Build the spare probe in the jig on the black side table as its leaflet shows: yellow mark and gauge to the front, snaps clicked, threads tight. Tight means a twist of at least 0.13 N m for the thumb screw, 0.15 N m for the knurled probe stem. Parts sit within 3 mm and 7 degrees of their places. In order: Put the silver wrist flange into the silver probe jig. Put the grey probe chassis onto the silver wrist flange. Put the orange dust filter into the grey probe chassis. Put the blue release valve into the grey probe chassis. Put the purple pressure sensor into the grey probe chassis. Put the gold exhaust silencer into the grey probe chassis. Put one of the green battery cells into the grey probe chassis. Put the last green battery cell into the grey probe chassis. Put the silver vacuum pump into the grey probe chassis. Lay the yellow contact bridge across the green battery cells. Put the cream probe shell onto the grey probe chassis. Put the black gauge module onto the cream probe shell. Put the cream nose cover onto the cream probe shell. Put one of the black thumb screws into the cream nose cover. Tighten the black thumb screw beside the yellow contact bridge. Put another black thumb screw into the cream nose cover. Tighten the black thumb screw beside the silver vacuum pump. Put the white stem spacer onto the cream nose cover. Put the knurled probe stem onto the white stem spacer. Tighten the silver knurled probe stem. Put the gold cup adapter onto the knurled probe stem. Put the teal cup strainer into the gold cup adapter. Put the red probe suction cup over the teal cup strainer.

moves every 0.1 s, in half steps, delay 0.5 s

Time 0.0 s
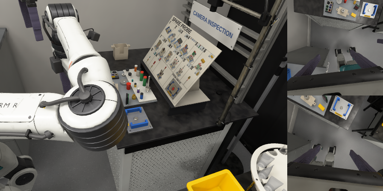C539 R455613370500600500560500420128e486557302 L402587436500600500560500420128e342537478

hold
B504500506
B514500520
B527501538
R503502505 B536502551
R501502506 L500502504 B540502556
B538502553
B530501543
B518500527
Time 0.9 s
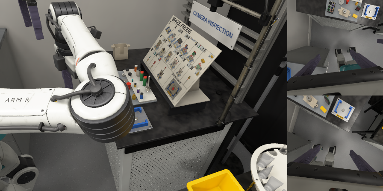C539 R457613375500600501563500423128e489557307 L401586440500600500563500423128e340537478

R500498496 B506500507
L500498496 B503500488
R500498496 B507500473
B513500461
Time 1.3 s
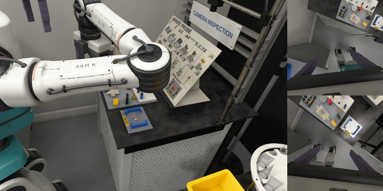C539 R464613403500600500575500434128e507557339 L399587457500600500575500434128e332537484

L505502504 B517499449
L503500501 B521499439
R501500497 B523499433
L502500499 B524499430
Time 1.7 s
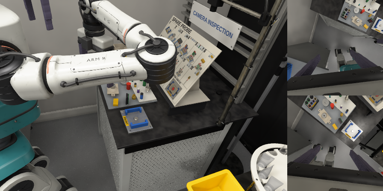C539 R466613405500600500576500435128e511557347 L401586459501600500576500435128e332537486

B524498429
B523498432
B521499438
B518499446
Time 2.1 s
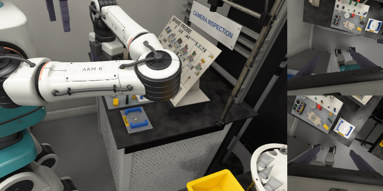C539 R477613396500600500564500423128e512556333 L422586460500600500564500423128e355537498

B514499457
B510500471
B505500486
R499500503 L497500502
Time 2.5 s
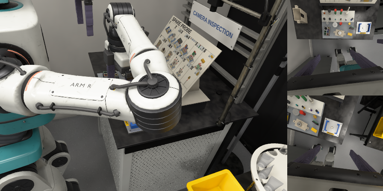C539 R489613382500600500546500411128e508557312 L448587457500600500546500411128e392537507

L497500502
hold
R500500500
hold
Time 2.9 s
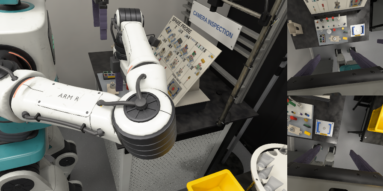C539 R494613374500600500535500406128e504557300 L462586452500600500535500406128e415537509

hold
R500500496 L500502500500502500500
R497500479 L505510504500510500500
R493500457 L512520509500524500500
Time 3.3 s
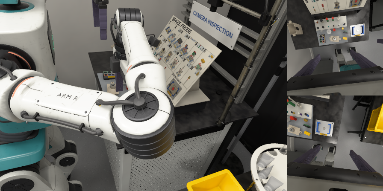C539 R494613374500600500535500406128e504557300 L462587453500600500535500406128e416537509

R490500429 L517530513500540500500
R488500407 L520536514500554500500
R486500396 L519538512500562500500
R485500394 L517536513502566499500
R486500396 L517534513501566497500e503520505
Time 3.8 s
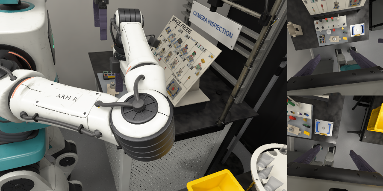C539 R493613372500600500535500406128e503557298 L462588453500600500532500405128e416538510

R485500397 L516534511499566498500
R484500400 L514536512500568500500
R486500408 L514536512502568499500
R492500432 L516536511502566499500
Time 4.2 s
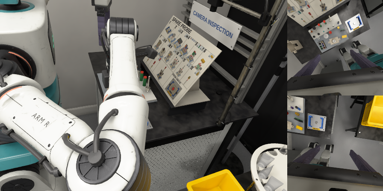C539 R491613353500600501535501406128e492561279 L466595456499600499494499400128e419544511

R496500458 L516538511500564500500
R498500480 L517544513500560500500e502520503
R500500496 L514546512502552499500
L509538507502530499500
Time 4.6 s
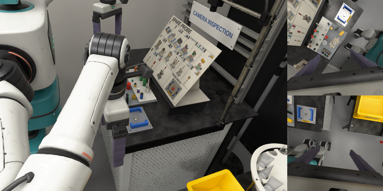C539 R487613331500600501535501406128e468566260 L470603458500600499445499417128e420550513

L504530502500510500500
L500518500
hold
L500500500
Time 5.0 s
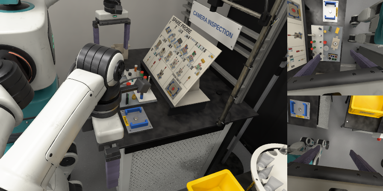C539 R485613320500600501535501406128e455569255 L474612461499600500412499453128e421556513

hold
hold
hold
hold
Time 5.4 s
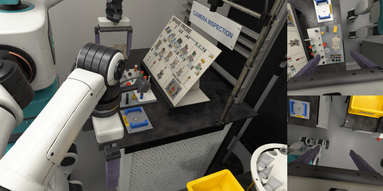C539 R485613320500600500535500406128e455569255 L475619462499600500406499466128e422559514

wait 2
L506510506500512500500
L513524513500526500460
L519538519500542500460
L523544523499556498460
L523548523499566498500
L522546522502572499460e503516501
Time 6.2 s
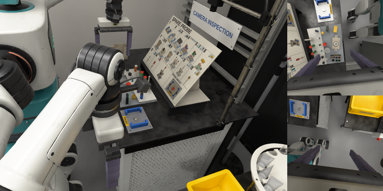C539 R485613320500600500535500406128e456569255 L475619462500600500406500466128e421559514

L521546520502574499460e503514501
Re503504501 L520546518500574500500e505518501
L519548519500572500500e504522500
L520548521499570498500e500522500
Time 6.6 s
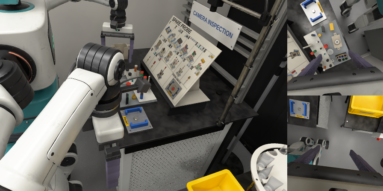C539 R485613320500600500535500406128e456569255 L479627466500600499400500502102e422563514

L520550518499564498500e502520499
L518554517501554497500e503520498
L511546510502532499500e502516499
L502532503e502512499
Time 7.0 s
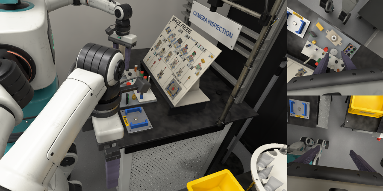C539 R485613320500600500535500406128e455569255 L484638471499600500417499555052e423567514

L500516500e500504500
L500504500499500498500
hold
hold
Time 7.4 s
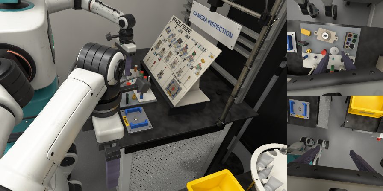C539 R485613320500600500535500406128e455569255 L488649475500600500448500586052e424572513

hold
hold
hold
hold
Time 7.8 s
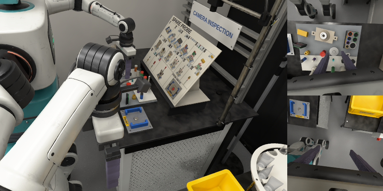C539 R485613320500600500535500406128e456569255 L488652475500600500450500587052e424573513

hold
L504510495
L507524491
L505540492
L501548497
L500540500
L500526500
L500512500
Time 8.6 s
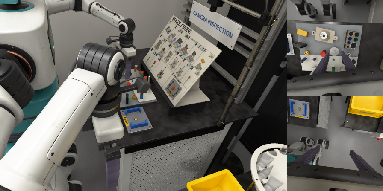C539 R485613320500600500535500406128e456569255 L489654474500600500450500587052e425574513

hold
hold
L500500500500500500483
hold
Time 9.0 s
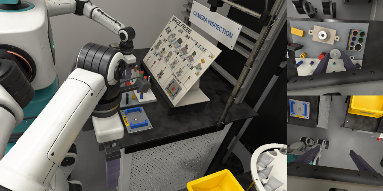C539 R485613320500600500535500406128e456569255 L489663473500600500450500587052e426578512

hold
hold
hold
hold
L500478500
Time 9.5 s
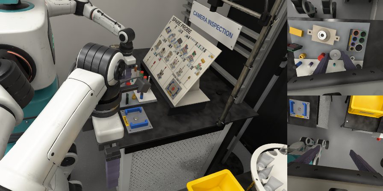C539 R485613320500600500535500406128e456569255 L489664473500600500450500587052e426579512

L501456497500498500500
L506442480500492500500
L512440458501482502500
L519456435501470502500e547480477
L523478418500460500500e556486469
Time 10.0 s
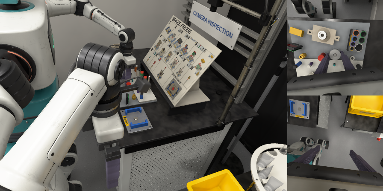C539 R485613320500600500535500406128e456569255 L489663473500600500450500587046e426579512

Re500500500 L524490416500452500500e560498459
L522494417500448500500
L521496419499448498500
L523500421499446498500
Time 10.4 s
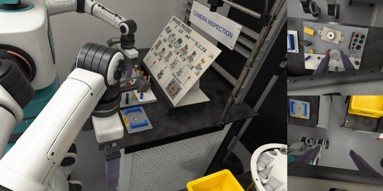C539 R485613320500600500535500406128e456569255 L491651467500600500441500581046e429575511

L524498423500444500500
L522500424500446500500
L523502421499446498500e542504446
L524504420499446498500e544500438
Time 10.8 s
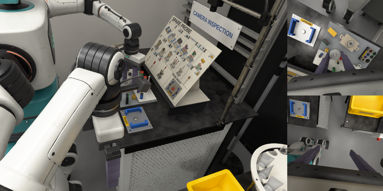C539 R485613320500600500535500406128e456569255 L495649448500600501416500554046e442573502

L523508418500448500500
L523514418500452500500
L522524424499460498500
L518532433499468498500
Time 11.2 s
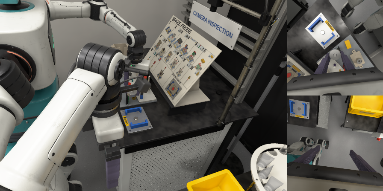C539 R485613320500600500535500406128e456569255 L500649431500600501401500516046e453575491

L510534462499480498500
L503530489
L501516502
L501504502
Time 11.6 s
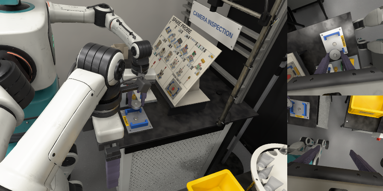C539 R485613320500600500535500406128e456570256 L505651413499600501403500477046e462577475

hold
hold
hold
hold
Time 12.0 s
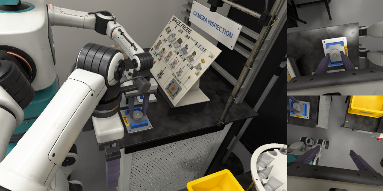C539 R485613320500600500535500406128e456570255 L507658406500600500406500466046e465581467

L500500500
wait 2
L500502500
L498504501
L498506501
L500508500
L500510500
L500510500
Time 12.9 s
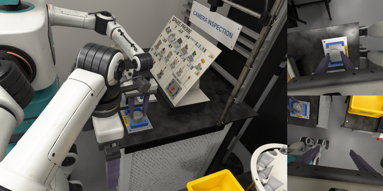C539 R485613320500600500535500406128e456570255 L507658406500600500406500466046e464582467

L500510500
L500512500
L500514500
L500500500
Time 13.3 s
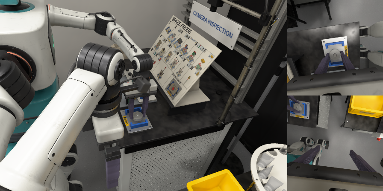C539 R485613320500600500535500406128e456570255 L507660406500600500406500466046e464583467

hold
hold
hold
hold
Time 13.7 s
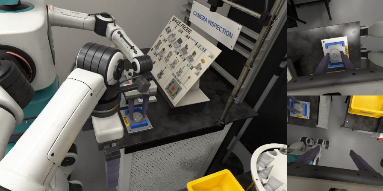C539 R485613320500600500535500406128e456570255 L507661406500600500406500466046e464583467

hold
hold
L500498500
L498496501
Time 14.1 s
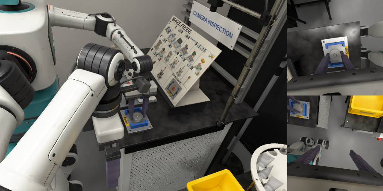C539 R485613320500600500535500406128e456570255 L507661406500600500406500466046e464583467

hold
L500500500
L502506499
L499510498
L499512498
L500500500
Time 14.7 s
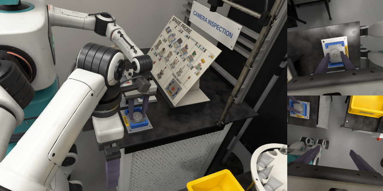C539 R485613320500600500535500406128e456570255 L507661406500600500406500466046e464583467

hold
hold
hold
hold
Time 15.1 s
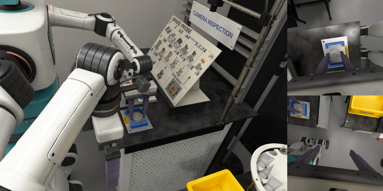C539 R485613320500600500535500406128e456570255 L507661406500600500406500466046e464583467

hold
hold
L499498498
L499496498
hold
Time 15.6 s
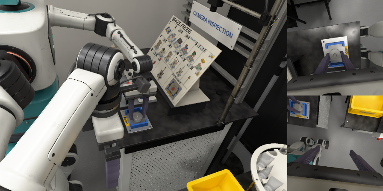C539 R485613320500600500535500406128e456570255 L507661406500600500406500466046e464584467

hold
L500504500
L500508500
L500510500
L500512500
L500500500
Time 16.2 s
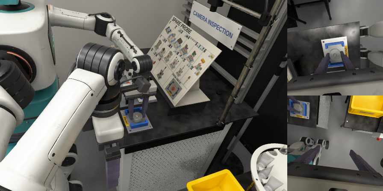C539 R485613320500600500535500406128e456570255 L507661406500600500406500466046e464583467

hold
hold
hold
hold
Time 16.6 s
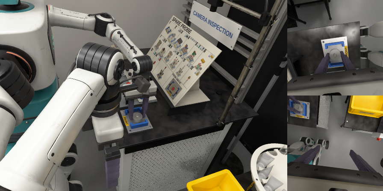C539 R485613320500600500535500406128e456570255 L507661406500600500406500466046e464584467

hold
hold
L501498502
hold
L502502499
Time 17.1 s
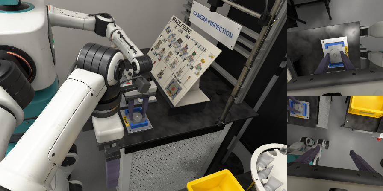C539 R485613320500600500535500406128e456570255 L507661406500600500406500466046e464584467

L500508500
L499510498
L500500500
hold
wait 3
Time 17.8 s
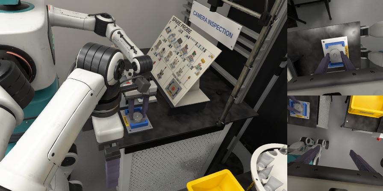C539 R485613320500600500535500406128e456570255 L507661406500600500406500466046e464584467

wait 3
L499498498
L499496498
hold
L500502500
L501506502
L501510502
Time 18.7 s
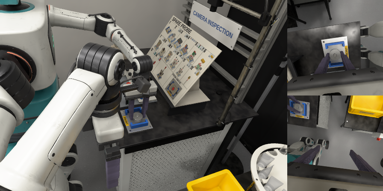C539 R485613320500600500535500406128e456570255 L507661406500600500406500466046e464584467

L500512500
L500500500
hold
hold
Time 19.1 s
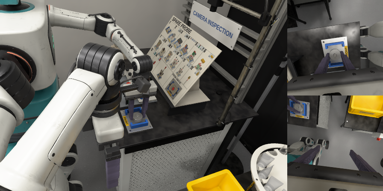C539 R485613320500600500535500406128e456570255 L507661406500600500406500466046e464584467

hold
hold
hold
hold
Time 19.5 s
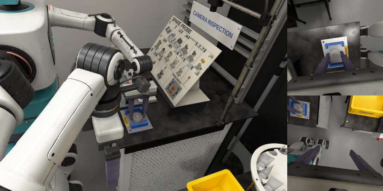C539 R485613320500600500535500406128e456570255 L507661406500600500406500466046e464584467

L501502502
L501506502
L501510502
L500500500
hold
L501500502
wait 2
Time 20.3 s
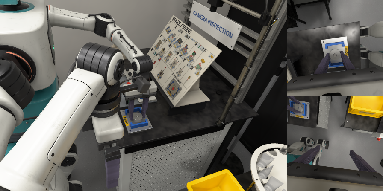C539 R485613320500600500535500406128e456570255 L507661406500600500406500466046e464584467

hold
hold
hold
L500498500
L500496500
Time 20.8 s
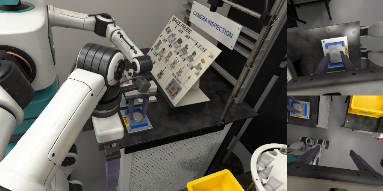C539 R485613320500600500535500406128e456570255 L507661406500600500406500466046e464584467

hold
L500502500
L500506500
L500510500
L500512500
L500500500
hold
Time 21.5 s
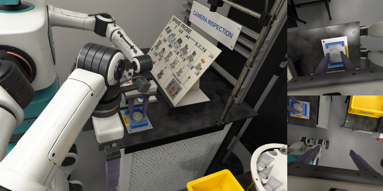C539 R485613320500600500535500406128e456570255 L507661406500600500406500466046e464584467

hold
hold
hold
hold
